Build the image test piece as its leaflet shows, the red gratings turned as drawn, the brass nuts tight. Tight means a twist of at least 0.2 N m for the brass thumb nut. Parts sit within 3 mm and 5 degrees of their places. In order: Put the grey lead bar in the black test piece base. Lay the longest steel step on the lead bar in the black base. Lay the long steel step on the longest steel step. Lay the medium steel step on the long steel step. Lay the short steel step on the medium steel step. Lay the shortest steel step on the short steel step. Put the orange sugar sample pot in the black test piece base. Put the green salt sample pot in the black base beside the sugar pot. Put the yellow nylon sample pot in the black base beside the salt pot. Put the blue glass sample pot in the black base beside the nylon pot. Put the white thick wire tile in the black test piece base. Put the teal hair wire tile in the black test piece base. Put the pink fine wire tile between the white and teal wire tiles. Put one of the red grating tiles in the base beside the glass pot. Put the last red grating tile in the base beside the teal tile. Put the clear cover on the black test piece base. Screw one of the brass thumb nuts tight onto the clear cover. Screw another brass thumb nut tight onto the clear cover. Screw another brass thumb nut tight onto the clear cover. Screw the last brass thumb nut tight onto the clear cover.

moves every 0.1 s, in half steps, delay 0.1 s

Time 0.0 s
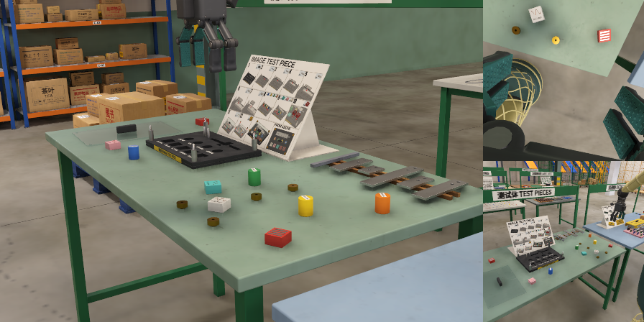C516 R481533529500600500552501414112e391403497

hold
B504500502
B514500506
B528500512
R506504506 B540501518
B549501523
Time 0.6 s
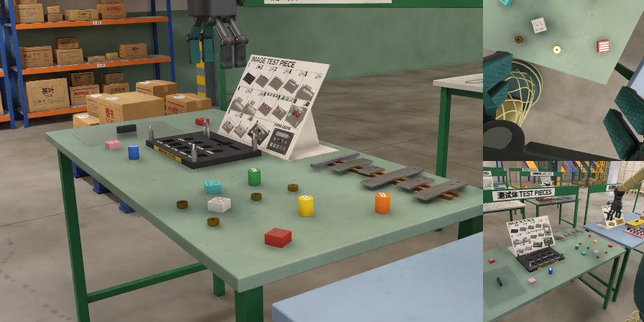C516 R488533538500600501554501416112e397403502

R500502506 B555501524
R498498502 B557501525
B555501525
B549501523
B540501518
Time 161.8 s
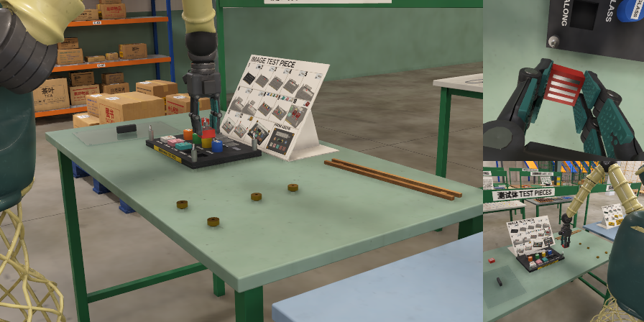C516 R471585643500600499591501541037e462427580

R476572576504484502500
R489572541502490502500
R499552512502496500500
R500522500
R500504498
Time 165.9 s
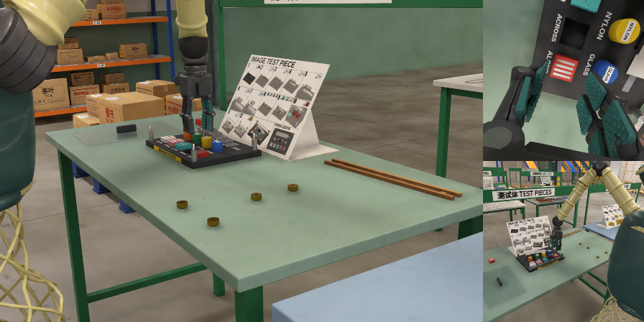C516 R465588660500600501585500552047e461432591

hold
hold
B501500501
B507500511
B518500528
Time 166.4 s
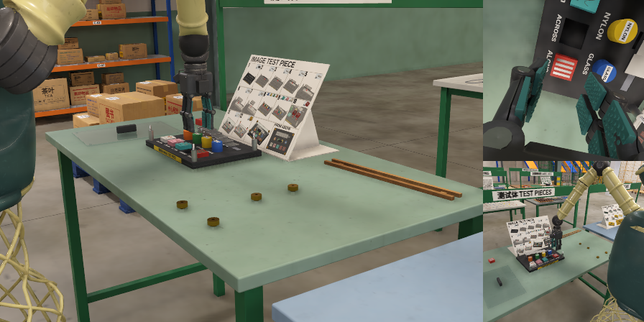C516 R465587660500600501585500552047e462432591

R499502508 B528501543
B534502552
B534502552
B529501543
B520501527
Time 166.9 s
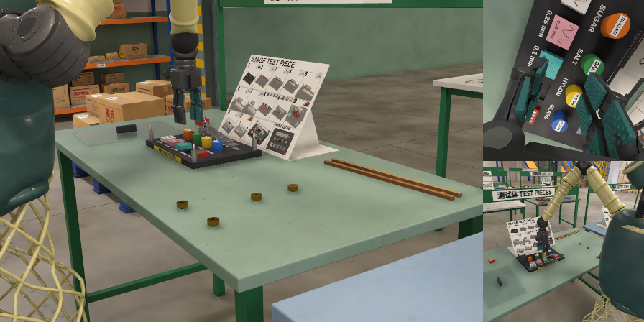C516 R454588693500600500576500565047e462432623

B509500513
R502498494
hold
hold
hold
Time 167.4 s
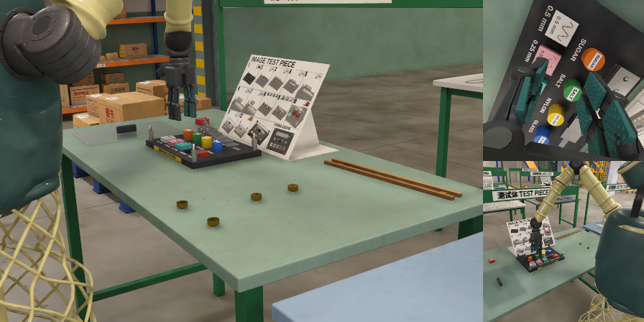C516 R450587701500600500573500569047e461432633

R502502520
R503502540500502500500
R506506576500504500500
R510510608500504500507
R512512623500506500500
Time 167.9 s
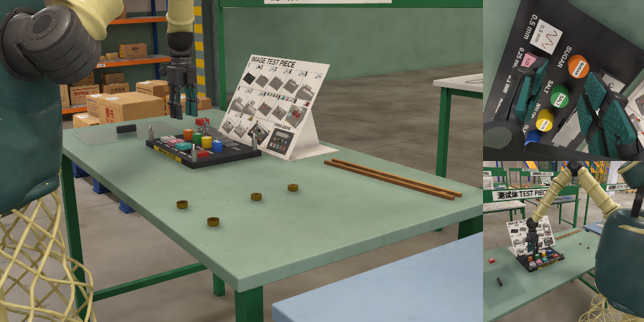C516 R451588711500600500574500568047e461437637

R512512627500506500500
R512510627502506500500
R510510628502508498500
R512512629502508498500
R510512630502508500500
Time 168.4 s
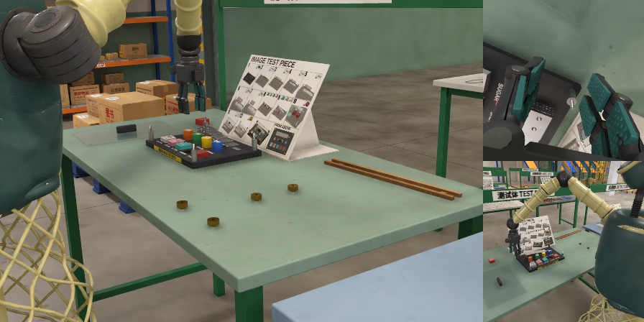C516 R454591745500600499578501563054e459456655

R512512627502508500500e481600562
R512514623502506498500e473608560
R511516613504506498500
R508520598
R506524574502502500500
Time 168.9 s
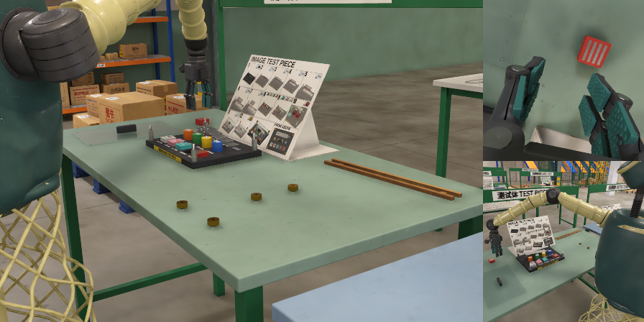C516 R458594779499600499582501558054e452485672

R503532542
R503530516
R500514504504500498500
hold
hold
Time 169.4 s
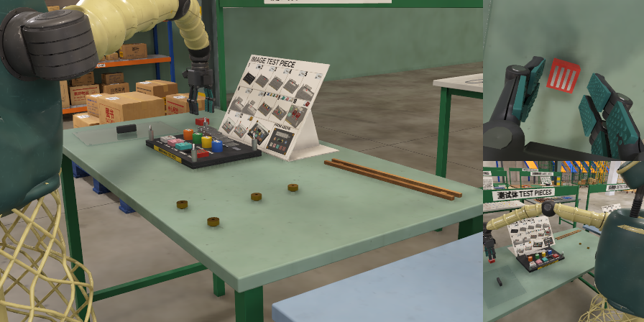C516 R459601790499600499582501557054e447502678

hold
hold
R500500500
R500500500
hold
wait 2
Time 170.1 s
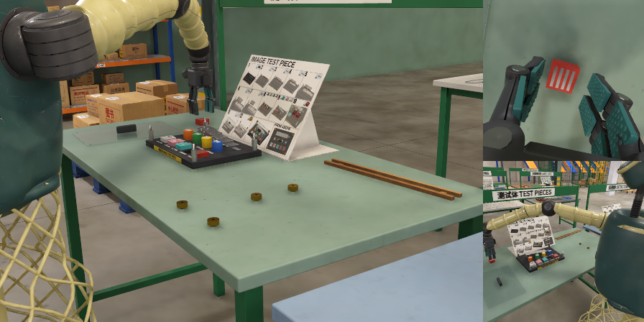C516 R459601790500600500582500557054e447501678

R500514498
R500530496
R500538498
R500532500
R500518498
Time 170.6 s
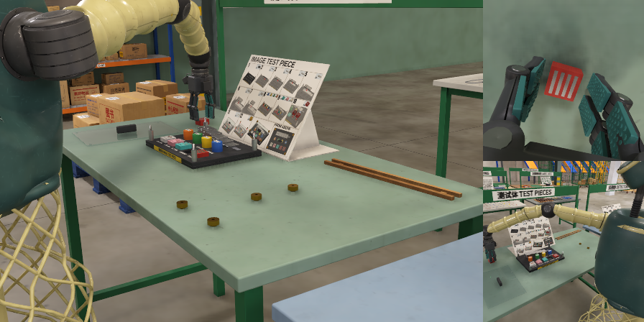C516 R459606790500600500582500557054e447505679

hold
R500498500
hold
R498500500500500500460
R498500500500500500460
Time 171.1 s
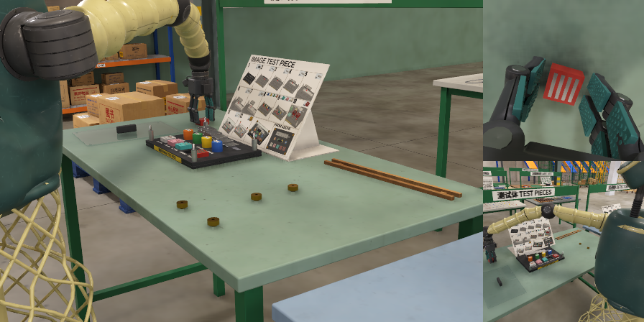C516 R459609790500600500582500557054e447506679

R500500500500500500460
R500500500500500500462
hold
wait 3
R500492498
R500480498
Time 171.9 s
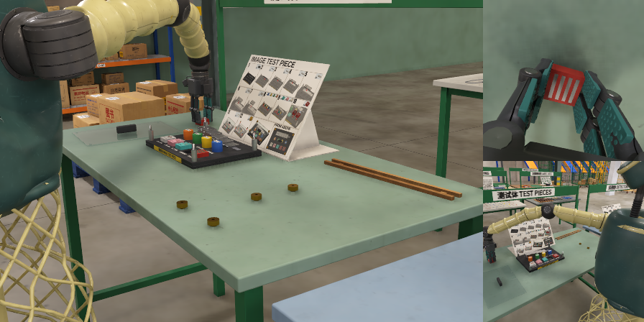C516 R459609790500600500582500557037e447506679

R500460500
R500440500
R500444500
R500474500
hold
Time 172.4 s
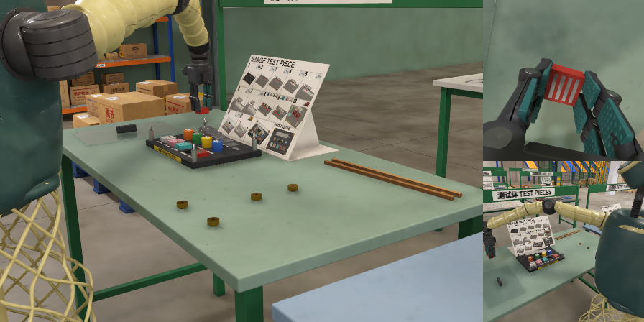C516 R459597789500600500582500557037e448498678

hold
hold
R498480496
R499460488
R501444458
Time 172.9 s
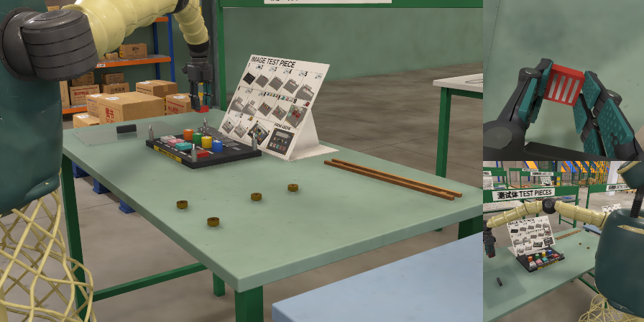C516 R459595789500600500582500557037e448497677

R500440424e538380449
R500456396500502500500e543376436
R499480380
R498498374
R500502372496502502500
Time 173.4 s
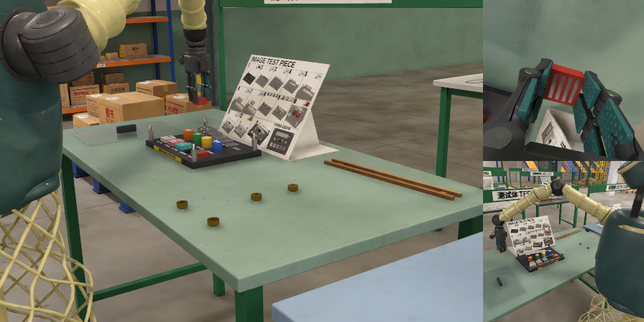C516 R459585764501600502583499556037e456468664

R500504372
R500504372498502500500
R500506374498502500500
R500504372498502500500e517442438
R500504372498502500500
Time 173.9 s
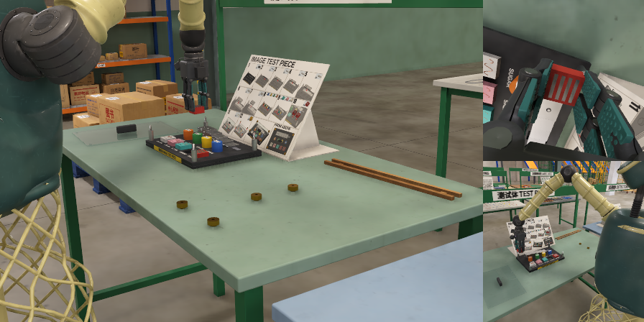C516 R458587730500600501584499555037e461446646

R500504372498502500500
R500506372496502500500
R498506372496502500500
R500508374498502500500
R500516378498502500500
